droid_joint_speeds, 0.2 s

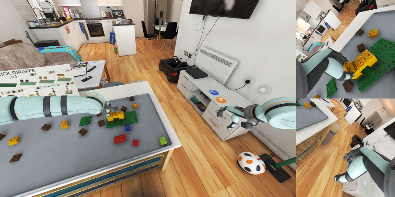R joints 50 108 -50 128 81 -48 62, 458 -358 157, 0 1 -100, 100 10 0, 55, tips 13 6 105, 18 73 106, 3 74 105. L joints 89 68 -89 111 70 -76 113, 561 226 87, -2 -1 -100, -97 -24 2, 27, tips 13 -20 104, 18 -59 105, 4 -60 105. Torso joints 185. Base. Head 0 31. Camera 188 -1 553, 73 0 -68, 0 -100 0

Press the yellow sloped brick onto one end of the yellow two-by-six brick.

[0.00, 0.00, 0.00, 0.00, 0.00, 0.00, 0.00, 0.32, 0.000, 0.000, 0.000, 0.000, 0.000, 0.000, 0.000, 0.000, 0.000, 0.00, 0.00, 0.00, 0.00, 0.00, 0.00, 0.00, 0.86, 0.016, -0.080, -0.058, -0.004, 0.054, -0.032, 0.000, 0.032, -0.017, 0.000, 0.000, 0.000, 0.00, 0.00, 0.00]
